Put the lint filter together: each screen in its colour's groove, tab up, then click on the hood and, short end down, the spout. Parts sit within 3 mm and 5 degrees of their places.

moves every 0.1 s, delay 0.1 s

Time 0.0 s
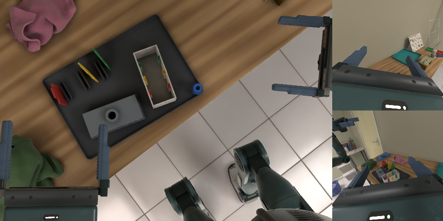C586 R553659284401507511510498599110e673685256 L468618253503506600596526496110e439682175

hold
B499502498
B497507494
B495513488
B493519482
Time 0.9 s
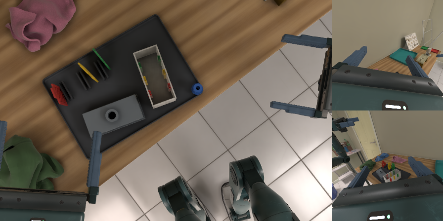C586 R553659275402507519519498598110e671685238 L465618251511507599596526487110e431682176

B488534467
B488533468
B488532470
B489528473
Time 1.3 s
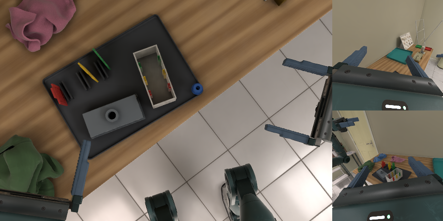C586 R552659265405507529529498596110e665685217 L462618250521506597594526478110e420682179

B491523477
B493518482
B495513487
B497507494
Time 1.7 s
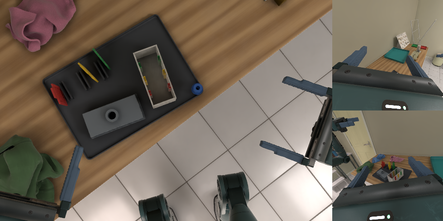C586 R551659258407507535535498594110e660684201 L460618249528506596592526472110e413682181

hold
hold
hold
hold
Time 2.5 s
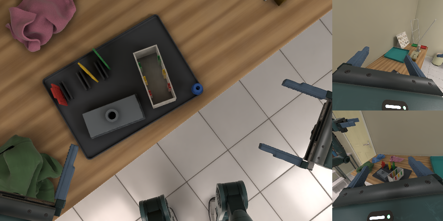C586 R551659257407507536536498593110e659684199 L460619250527507596593526472094e412682181

L502523511496493497460
L502531516495490496460
L503537519493487495460
L503541519492486495460
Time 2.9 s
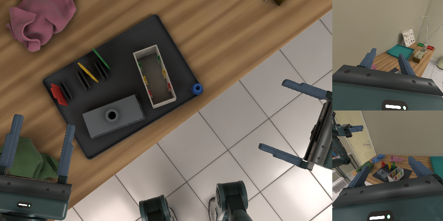C586 R551659257407507536536498593110e659685199 L461631256515513598597519483058e414686182

L503542519492486495465
L502542520492486495500
L503543520492486494500
L503542519492486494500
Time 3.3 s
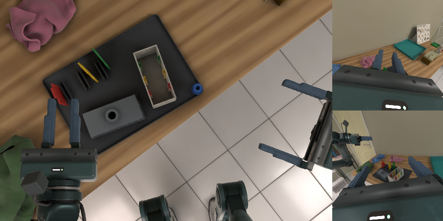C586 R551659257407507536536498593110e659684199 L462650265495525597599510503021e419692186

L503543519492486495500e515510512
L504543519492486495500e508500510
L505543519492486495500e498485510
L504542519492486495500e495475512
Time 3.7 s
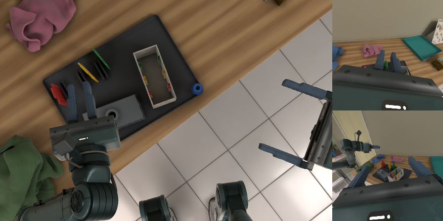C586 R551659257407507536536498593110e659684199 L464669273477538590597504523018e425695191

L503543519492486494500e501478515
L504544518492486494500e508487517
L505544518492487494500e516495519
L505542517491487494500e517494519
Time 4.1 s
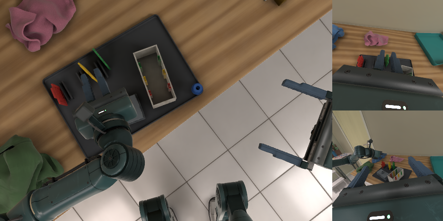C586 R551659257407507536536498593110e659684199 L465688282462550578590500544018e426687198

L505540516492488495500e516489519
L505535514493489496500e516491517
L504527511495491497500e514494513
L503518507497494497500e509496508
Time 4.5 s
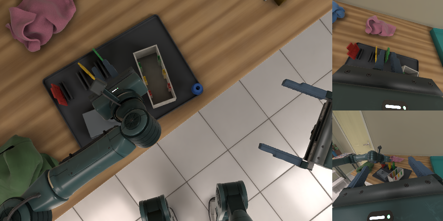C586 R551659257407507536536498593110e659684199 L467705289452560564580500560018e434684206

L502511504498497498500e505496505
hold
hold
hold
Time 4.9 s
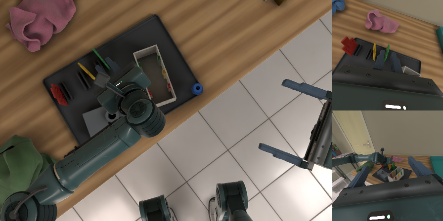C586 R551659257407507536536498593110e659684199 L468709290451563560577500563018e437682209

L500500500
L499501501
L498503504
L497506507e500495502
L494512511e500492503
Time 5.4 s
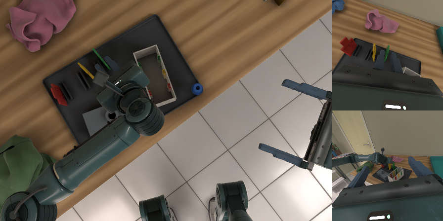C586 R551659257407507536536498593110e659684199 L467710292451563560577500563018e437682209

L491517513e500493502
L490519513499500499500e501492503
L491518512e501495502
L494513509e501495502
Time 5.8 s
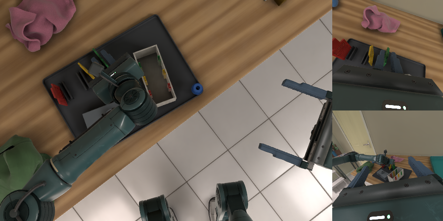C586 R551659257407507536536498593110e659684199 L463717297451563560577500564018e437679210

L497508505e501495502
L498503502
hold
hold
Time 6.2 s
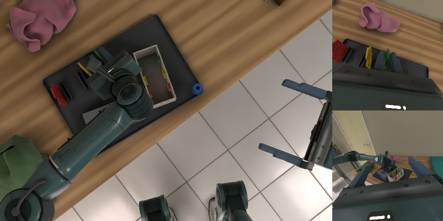C586 R551659257407507536536498593110e659684199 L461720299451564560577500564018e437677211

L500500500500500500482
hold
hold
hold
hold
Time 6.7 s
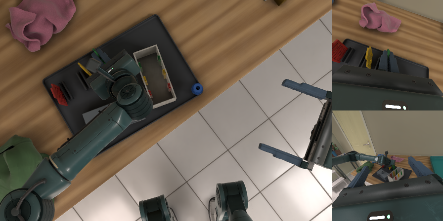C586 R551659257407507536536498593110e659685199 L461720299451564560577500564004e437677211

hold
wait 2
L500495500
L500489500
L499479500
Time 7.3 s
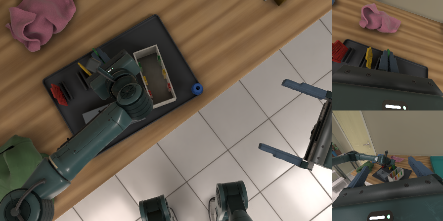C586 R551659257407507536536498593110e659685199 L461718299451563560577500564003e437677211

L500471501500501500500
L502465501500505500500
L505464501500510500500
L507471500501513500500
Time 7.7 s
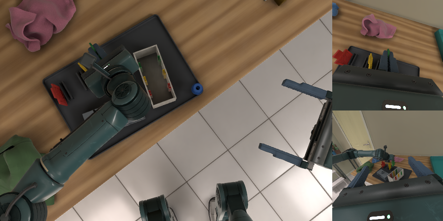C586 R551659257407507536536498593110e659685199 L462705299455563562581500559003e435672211

L509481500501516500500
L509489501500517500500
L509493500500517500500
L510496500500518500500
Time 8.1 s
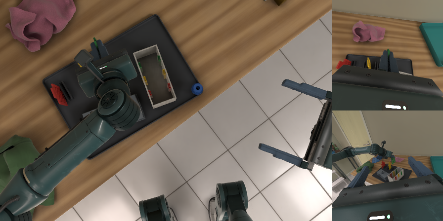C586 R551659257407507536536498593110e659685199 L466697300471563572592500538003e429668207

L510498500500518500500
L510500499500517500500e489496490
L510500499500518500500
L510500499500518500500
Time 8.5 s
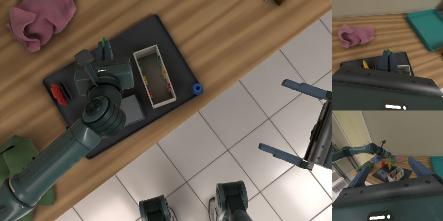C586 R551659257407507536536498593110e659685199 L470697299491563577599500512003e424667203

L510501499500518499500
L509501498500518499500
L509500498500517500500
L510500498500517500500
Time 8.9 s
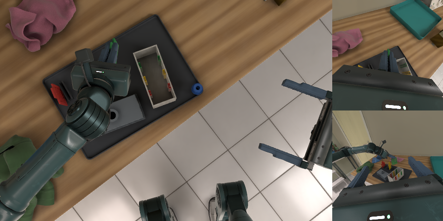C586 R551659257407507536536498593110e659685199 L475697299512563577599500484003e420666198

L510500498500518500500
L509500497500518500500
L509500497500518500500
L510500497500518500500
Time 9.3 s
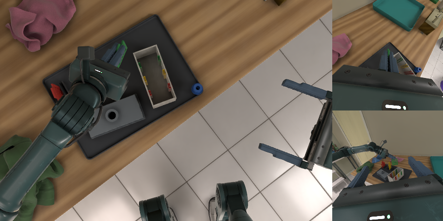C586 R551659257407507536536498593110e659685199 L479697298532563570591500459003e419666197

L509500497500517500500
L509500497500517500500
L509501497500518500500
L509501496500518500500
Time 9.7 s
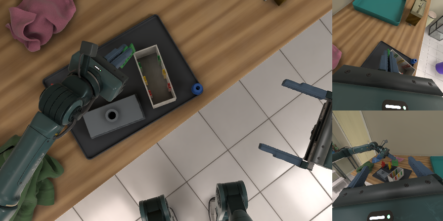C586 R551659257407507536536498593110e659685199 L483697296550563559577499436003e419668197

L509500496501518500500
L509500496501518500500
L509500496500518500500
L508501496500517501500
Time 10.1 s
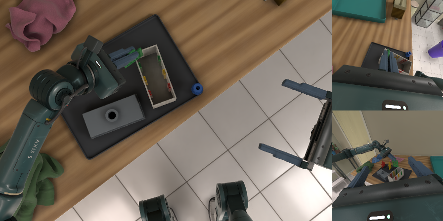C586 R551659257407507536536498593110e659685199 L487697295564563544557500418003e423671200

L507500496500517501500
L506499497500513500500
L504500498500509500500
L502500498
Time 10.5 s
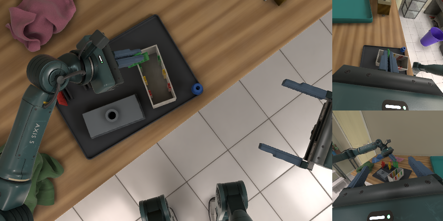C586 R551659257407507536536498593110e659685199 L490697293572563529537500407003e428673205

hold
hold
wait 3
L503500502
L508501504501501500500
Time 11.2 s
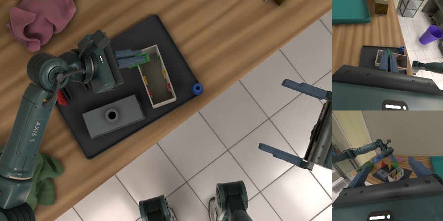C586 R551659257407507536536498593110e659685199 L490697293573563527535500406003e429673206

L513503505
L514505505
L510506503
L504508501
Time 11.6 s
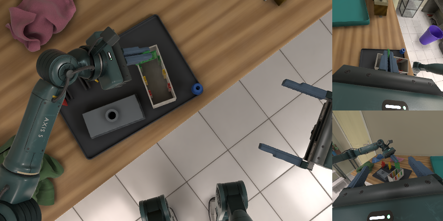C586 R551659257407507536536498593110e659685199 L495698295573563527534501406003e432673208

L501509500
L500509500
L500509500
L500511500
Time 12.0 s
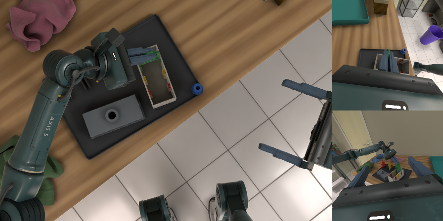C586 R551659257407507536536498593110e659685199 L496701295573563527534501406003e433675209

L500516500
L500521500
L500523500
L500523500
